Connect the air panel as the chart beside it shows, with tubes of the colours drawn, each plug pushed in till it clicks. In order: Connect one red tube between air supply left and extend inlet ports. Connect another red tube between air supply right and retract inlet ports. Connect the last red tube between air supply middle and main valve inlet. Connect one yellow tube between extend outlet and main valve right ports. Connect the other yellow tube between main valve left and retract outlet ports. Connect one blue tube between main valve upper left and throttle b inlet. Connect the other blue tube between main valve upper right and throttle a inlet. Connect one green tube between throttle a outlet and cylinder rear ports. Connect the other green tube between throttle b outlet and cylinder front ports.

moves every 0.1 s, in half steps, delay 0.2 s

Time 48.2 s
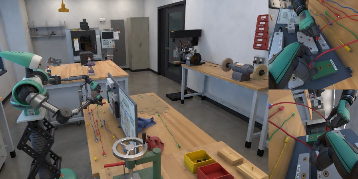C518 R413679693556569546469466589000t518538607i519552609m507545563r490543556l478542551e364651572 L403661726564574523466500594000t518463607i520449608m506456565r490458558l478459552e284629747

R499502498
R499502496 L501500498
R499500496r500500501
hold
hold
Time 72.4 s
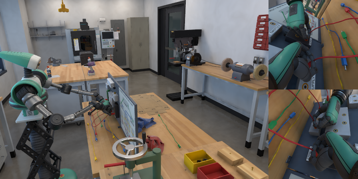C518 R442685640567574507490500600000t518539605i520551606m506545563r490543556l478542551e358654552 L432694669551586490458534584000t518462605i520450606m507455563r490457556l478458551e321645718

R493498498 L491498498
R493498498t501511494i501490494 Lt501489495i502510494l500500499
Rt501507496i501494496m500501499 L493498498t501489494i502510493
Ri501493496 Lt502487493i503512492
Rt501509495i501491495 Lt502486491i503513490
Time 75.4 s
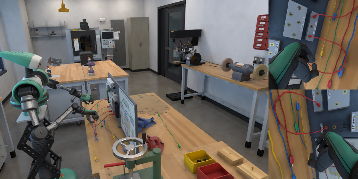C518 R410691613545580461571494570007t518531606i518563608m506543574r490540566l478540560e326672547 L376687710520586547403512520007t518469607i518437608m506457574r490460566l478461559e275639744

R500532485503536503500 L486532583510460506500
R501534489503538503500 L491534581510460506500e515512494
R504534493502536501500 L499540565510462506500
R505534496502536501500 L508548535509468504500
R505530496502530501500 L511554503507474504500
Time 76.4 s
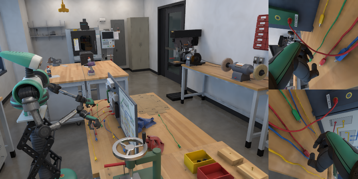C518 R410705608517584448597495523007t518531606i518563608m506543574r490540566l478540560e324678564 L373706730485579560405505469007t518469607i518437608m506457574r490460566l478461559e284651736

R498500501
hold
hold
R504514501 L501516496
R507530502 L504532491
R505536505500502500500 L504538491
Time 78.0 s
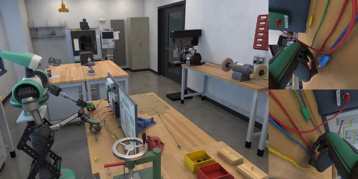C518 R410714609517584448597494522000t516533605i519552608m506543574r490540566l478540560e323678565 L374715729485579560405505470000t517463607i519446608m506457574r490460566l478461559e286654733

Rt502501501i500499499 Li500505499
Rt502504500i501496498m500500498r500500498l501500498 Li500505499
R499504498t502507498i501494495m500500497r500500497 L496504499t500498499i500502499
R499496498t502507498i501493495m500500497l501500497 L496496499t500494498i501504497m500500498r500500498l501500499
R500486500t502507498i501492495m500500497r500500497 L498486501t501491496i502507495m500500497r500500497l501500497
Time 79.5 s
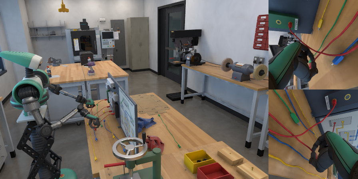C518 R410703611516584448597495522000t516536606i519550608m507545565r490541558l479541553e325677566 L374704727485579560405505470000t518464606i519449608m506456566r490459559l479460553e286651735

Rr500501500
R482498495 L481498493
R458494489 L456496483
R431490482 L428492472
R414486476 L411488464
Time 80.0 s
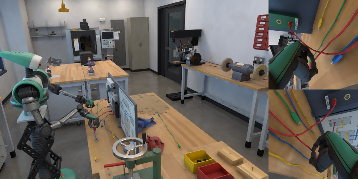C518 R407703610517584448597495522000t516536606i519550608m507545565r490542558l478541553e322678564 L371704726485579560405505470000t518464606i520449608m506455565r490458558l479459553e284651736

R414468480500498500500 L414468459t500495498i501505497
R425444490500494500500t502504499i502494496r500500499 L428444458t500494497i501506496m500500499r499499499l500499499
R454418506501490502500t502505498i502493495m500500499l500501499 L464420460t500493497r499499498e501484510
R487404520501486502500t502506498r500501498 L501408465t500492496i500507495m500500498e530494502
R511414526500478500500t502507497i499492494m500500498l500501499 L527418472500508500500i501508495l500500499
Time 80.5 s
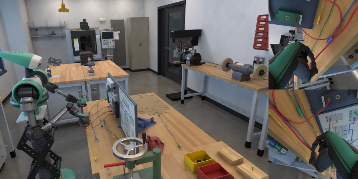C518 R388692607519584449596494527000t517536606i522550609m507545565r490542558l478541553e312678557 L352694717485579560405505470000t518463606i520449608m506455564r490458557l479459552e275647740

R518444522500468500500l500500499 L535446476500520500500
R521468515502462499500t502506498i502493495e526490472 L536468480499530498500r500499499
R520476513504460499500t502504499i502494496 L538474479499534498500t500495497i501505497
R525478514504458499500t502505498i502493495 L542478480498534499500t500496498i501504498
R529480515504458501500t502506498 L548482478498534499500m500500501r500500501l500500501
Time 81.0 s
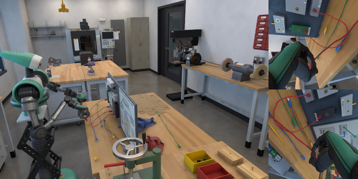C518 R393679612532585457586494551000t516536605i520550608m507545563r490543556l478542551e320677555 L361680710497579561401506487000t518463606i519449608m506455563r490457556l478458551e280645740

R533480516504460501500t502507497i499492494 L550486480497534497500i501505497r500501501
R533482516504460499500i502491494 L552486479497536497500i501504497
R534484518504460499500t502508497 L550486480497534497500t500495498i501505497
R533482516504458499500 L548484478497534497500t500494497i501506496
R535482515504458499500m500501500 L548484478497534497500t500493497r500499499l501500499
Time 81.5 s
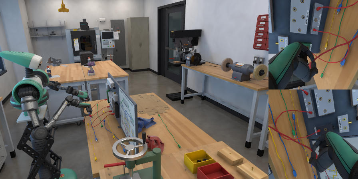C518 R401674617544586474562492578000t516536605i519550608m507544563r490543556l478542551e326673548 L374676705516580557402508517000t518463606i520449608m506455564r490458557l478458552e282643742

R535482515506458498500 L549484480499536498500t500492496i501507495m500500499
R535484515504460501500 L550486480499536498500i502508495
R535484515504460501500 L550486480498534499500
R536484517504460501500 L550486480495534497500
R536484517504458499500 L550486480497534497500
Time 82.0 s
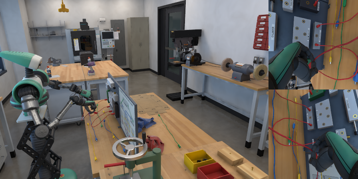C518 R410670622551586493531489594000t516536606i519550608m507545563r490543556l478542551e335667542 L387673699533581549411510545000t518463606i519449608m506455563r490457556l478458551e286640742

R535484515504458499500i502491493 L549486480497534497500
R533486514504458499500e537480506 L549488480498534499500
R533488514506460500500 L549490480498536499500e527482501
R531490514504460501500 L547496481498536499500e527482501
R535492515504462499500 L549502482497534497500e530486496
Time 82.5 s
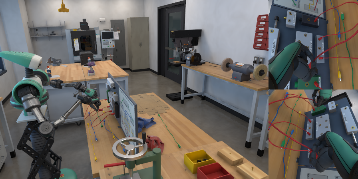C518 R419666626550586515496486599000t516536605i519550608m507545563r490543556l478542551e345661542 L400670693547581535428513568000t518463606i519449608m506455563r490457556l478458551e292638742

R539496520502466499500 L552512479497532497500
R544502523502472499500 L558524476497532497500
R546510525502478499500 L559540473498534499500
R541514520502482499500 L552546477498530499500
R531512514502486499500t502507497i502491494 L540538481499524498500
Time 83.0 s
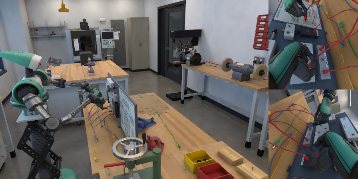C518 R429666632543585530469483594000t516536605i519550608m507545563r490543556l478542551e355656551 L414674687557580518451516585000t518463606i519449608m506455563r490457556l478458551e302636739

R515506508500490500500t502505498i502493495 L523524487499516498500
R505502503t501503499i501495496 Lt500495498i501505497r500500499
Rm500499501r500500501l501500501 Lt500496498i501504498r499500500
Rm500499502 Lm500500501r500500501l500500501
Lm500500502
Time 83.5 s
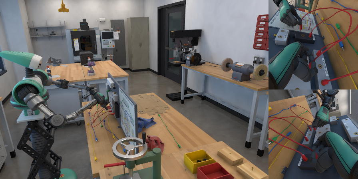C518 R433668634541585533462483591000t516536606i519550608m507545563r490543556l478542551e359654555 L420680684559580511461517591000t518463606i519449608m506455563r490457556l478458551e307637735

Lr500501501
Rr500499501
Rm500500501 Ll501501501
hold
L500502500
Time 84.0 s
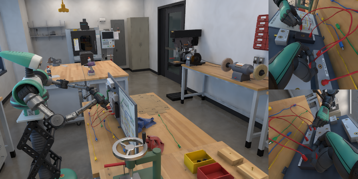C518 R433668634541585533462483591000t516536605i519550608m507544565r490542558l478542552e359654555 L420680684559580511461517591000t518463606i520449608m506455565r490458557l478459552e307637735

L501520498
L504540493499502502500
L506556490
L506556492499502502500
L507544494
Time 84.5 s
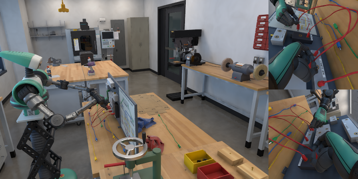C518 R433668634541585533462483591000t516536605i519550608m507544565r490542558l478542552e359654555 L420687683558581510462517591000t518463606i520449608m506455565r490458558l479459552e308640733

L506528498
L508514500
L509504504
L512498505
L514498505
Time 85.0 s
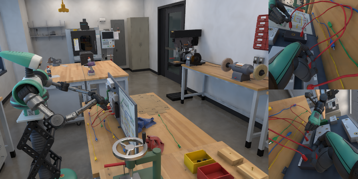C518 R433668634541585533462483591000t516536605i519550608m507544565r490542558l478542552e359654555 L422694682558581509462517591000t518463606i520449608m506455565r490458558l479459552e310643730

L514500505
L514498505
hold
Lt500495498i501505497l500499500
Lt500494498i501506497m500500499r500499499l500499499
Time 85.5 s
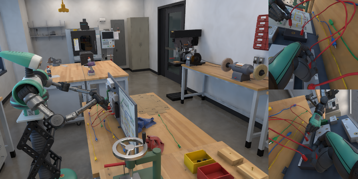C518 R433668634541585533462483591000t516536605i519550608m507544565r490542558l478542552e359654555 L425694683558581509462517591000t518463606i520449608m506455565r490458558l479459552e312643728

Lt500493497i501507496
hold
Lt500491496i500508495m500500499
L507500502t500487493i499512492
L511500503t500486492i500513491r500500499
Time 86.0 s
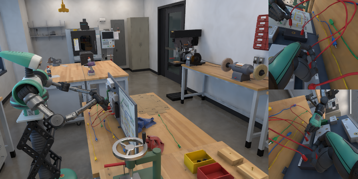C518 R433668634541585533462483591000t516536605i519550608m507544565r490542558l478542552e359654555 L425694683558581509462517591000t519463606i522449608m506455564r490457557l478459552e312643728

L514500506
L514500506t501486493
L517500510
R502500501 L520498511499500498500
L522498513
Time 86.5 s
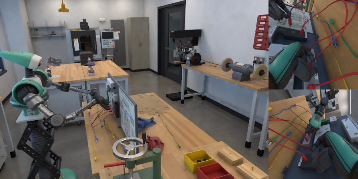C518 R433668634541585533462483591000t516536605i519550608m507544565r490542558l478542552e359654555 L426694683558581509462517591000t519462605i520450607m506455563r490457556l478459551e313643727

L525500514l500500499
L527500513
L524500512
hold
hold
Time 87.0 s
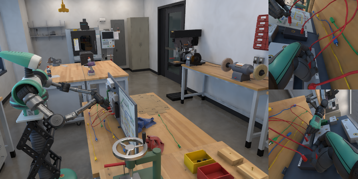C518 R432667634541585533462483591000t516536605i519550608m507544565r490542558l478542552e359654555 L427694684558581508463517591000t519462604i520451606m506455563r490457556l478459551e314643726

L515498510
L508498506
L501496502
L496496499
L493496496
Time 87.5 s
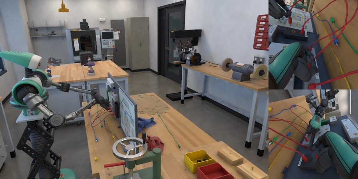C518 R433668634541585533462483591000t516536605i519550608m507544565r490542558l478542552e359654555 L427694684559581509462517591000t519462605i520450607m506455563r490457556l478459550e314643727

L491498496e498492509
Lt501489494i502510493
Li502511493
Lt501488493i503512492
Lt501486492i503514490
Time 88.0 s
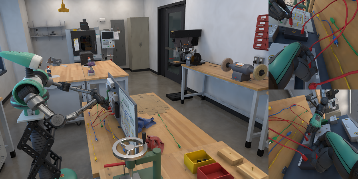C518 R434668634541585533462483591000t516536605i519550608m507544565r490542558l478542552e359654555 L426694684559581509462517591000t518461606i519450608m506455563r490457556l478459550e313642728

hold
Lt501487492i503512491l500500501
L497500497t500493495i501505494m500501503r500501502
L498500499t500503499i500493499m500501507r500502506l501502504
L498498499t500508501i499488500r500502509l501502505
R494496508 L495492497t500509501i499488500m500500505
R486492531 L489474497l500500503
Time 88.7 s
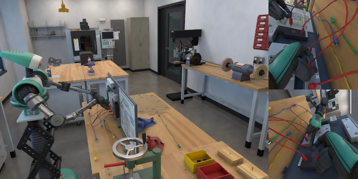C518 R433668634541585533462483591000t516536605i519550608m507544565r490542558l478542552e359654555 L426694684558581509462517591000t518464606i519444607m507457569r490459561l478460554e313642728

R478488554 L479458506t499502500i499498500m500500504r500500502
R474486570 L471452523t500499500l500500502
R471484574 L465456545
R469482575 L462460565l501500502
R469482575 L459462576
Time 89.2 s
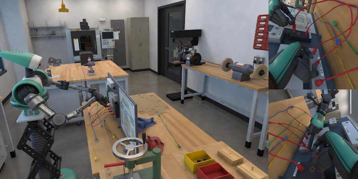C518 R429665647541585533462483591000t516536605i519550608m507544565r490542558l478542552e360654561 L421685688558581509462517591007t518469607i518437608m507457573r490460566l478461558e308638734

R469484575 L456464581
R471484574 L456464583
R471484574 L458466582
R471484574 L460474580
R473484574 L464492574e460482519
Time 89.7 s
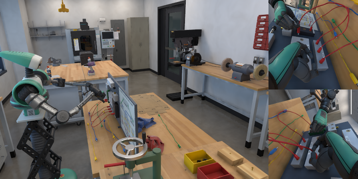C518 R421661668541585533462483591000t516536605i519550608m507544565r490542558l478542552e362653572 L410675710559580509462518591006t518468607i518437608m507457574r490460566l479460559e294633743

R484486569e513480538 L470512564
R506490552e521468525 L481526545
R521492531i501494496e523464514 L492526523
R518498512502500499500t502505499m500500499r500501499 L498518507
Rt501503499
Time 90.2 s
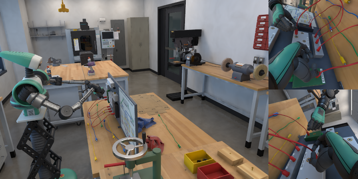C518 R420659681541585533462483591000t516536605i519550608m507544565r490542558l478542552e366648581 L405678722558581509462518591006t518468607i518437608m507457574r490460566l479460559e287632746

hold
hold
Ri501495496m500500501r500499500
hold
hold
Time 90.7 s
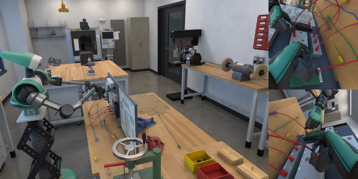C518 R421659681541585533462482591000t516536606i519550608m507544564r490543557l478542552e366647581 L405679722558581509462517591006t518468607i518437608m507457574r490460566l479460559e287632746

hold
hold
hold
hold
hold
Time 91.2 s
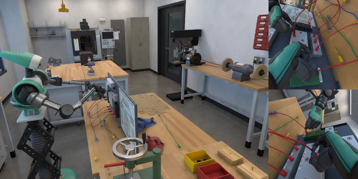C518 R421659681541585533462482591000t516536605i519550608m507544565r490542558l478542552e366647581 L405679722558581509462517591006t518468607i518437608m507457574r490460566l479460559e287632746

hold
hold
hold
hold
hold
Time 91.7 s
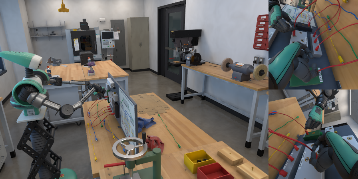C518 R421659681541585533462482591000t516536605i519550608m507544565r490542558l478542552e366647581 L405679722558581509462517591006t518468607i518437608m507457574r490460566l479460559e287632746

R499520504501504496500
R498542509502508493500
R495558512502510491500i501494496
R495554512504510491500
R496544509504508493500i501495496
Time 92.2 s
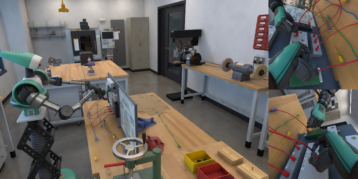C518 R421666682546583532466483592000t516536605i519550608m507544565r490542558l478542552e364651580 L405679722558581509462517591006t518468607i518437608m507457574r490460566l479460559e287632746

R502530506503506495500
R507514504
R509506504
R512500505
R514498505
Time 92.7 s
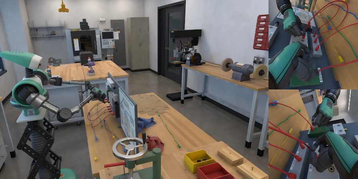C518 R422673684550581531469483594000t516536605i519550608m507544565r490542558l478542552e361654580 L405679722558581509462517591006t518468607i518437608m507457574r490460566l479460559e287632746

R516500504
R514498505
R511498503t501504499i501494496
Rm500500499r499501500
Rt501505499i501493496r499501499
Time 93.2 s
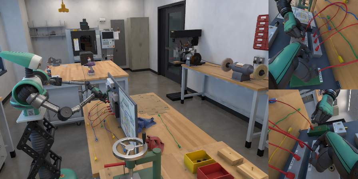C518 R424672685550581531469483594000t517536605i519550608m507544565r490542558l478542552e362652583 L404678722558581509462517591006t518468607i518437608m507457574r490460566l479460559e287632746

Rt502506498i502492495m500501498l500500499
Rt501507498
Ri500491494r500500499
Rt502508497
hold
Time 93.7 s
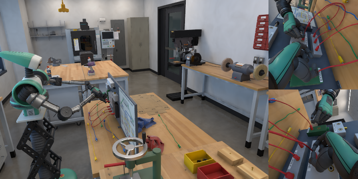C518 R424672685550580531469483594000t517536605i519550608m507545563r490543557l478542551e362652583 L404679722558581509462517591006t518468607i518437608m507457574r490460566l479460559e287632746

Rr500501499
hold
Rt502510497i502489493
R511502501t502513494i503487490
R515502502i503486490
R519502503t502514494
R522504504
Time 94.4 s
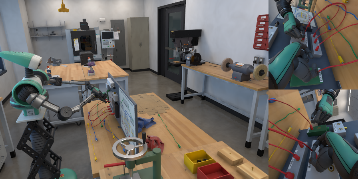C518 R425672685550580531469483594000t517536605i520549607m507545563r490543556l478542551e362652583 L404678722558581509462517591006t518468607i518437608m507457574r490460566l479460559e287632746

R522502504
R524502504
R526500505
R531502506
R531502506
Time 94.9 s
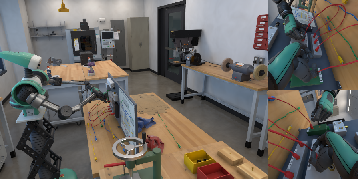C518 R426673685550581531469483594000t517536604i520549607m507545563r490543556l478542551e363651584 L404678722559580509462517591006t518468607i518437608m507457574r490460566l479460559e287632746

R531504506
Rt502513495
R524504504
R518504503
R508502500
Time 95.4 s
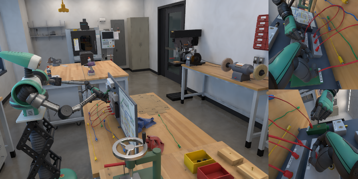C518 R427673686550581532469483594000t518537604i520548606m507545563r490543556l478542551e363650585 L404678722559580509462517591006t518468607i518437608m507457574r490460566l479460559e287632746

R499500498
R493500498
R491498498
R493498496
Rt502511495i503488491
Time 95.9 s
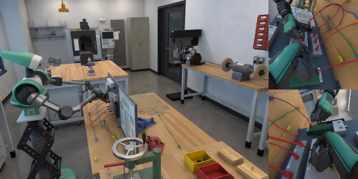C518 R426673686551580531469483594000t518537605i520549608m507545563r490543556l478542551e363652583 L405679722558581509462517591006t518468607i518437608m507457574r490460566l479460559e287632746

Rt501510495i502489491
Rt501512494i503487490
Rt501513493i503486489
Rt502514493
hold
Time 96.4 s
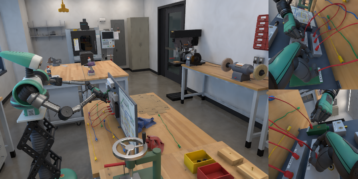C518 R426673685550580531469483594000t517537605i519549608m507545563r490543556l478542551e363652583 L405679722558581509462517591006t518468607i518437608m507457574r490460566l479460559e287632746

hold
Ri503485488
hold
hold
hold
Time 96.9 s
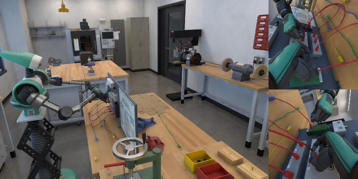C518 R426673685550580531469483594000t518537606i520550609m507545563r490543556l478542551e363652583 L405679722558581509462517591006t518468607i518437608m507457574r490460566l479460559e287632746

hold
hold
hold
hold
R496500499i503486489
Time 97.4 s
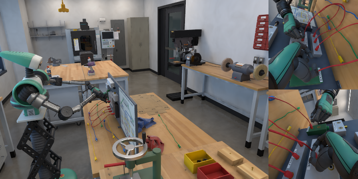C518 R426673685550580531469483594000t518537606i520550609m507545563r490543556l478542551e363652583 L405679722558581509462517591006t518468607i518437608m507457574r490460566l479460559e287632746

R498500501t501509496i502493493m500499503r500499502l500500501
Rt500500499i499505497m500498507r500498506l501498505
R498496499t500495501i499512499m499499510r500499506l500499505 L499500496
R492476492t500493501i499513500r500499504l500499504 L496498485500496500500
R484458480t501494501i499510501m500500505r500500502 L491498469501492502500
R480460450500502500500t500497500i499503500m500500502r500500502l500500502 L485496452502484501500
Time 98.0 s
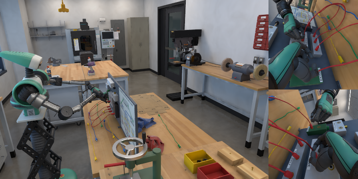C518 R426672685550581531469483594001t517535606i519557607m506543571r490542561l478540556e363652583 L405679722558581509462517591006t518468607i518437608m507457574r490460566l479460559e287632746

R478480421500504500500t500499500r500500502 L481498439502480501500
R482498397501508502500t500501500i500499500r500500502 L478498429502478501500
R483506386501508502500l501500501 L479496425502478501500
R484510384499508502500r500499501 L479496423502476501500
R484510384498508501500r500499501 L479498425500474500500
